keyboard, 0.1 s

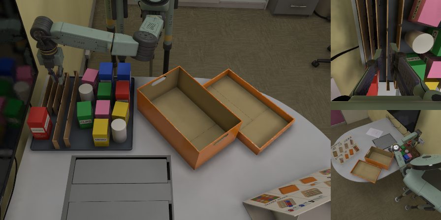R -387 932 876, 0 100 1, 100 0 4, 14. Base. Camera 1098, 5 79 62, 100 -6 0

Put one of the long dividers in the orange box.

> f2 s1
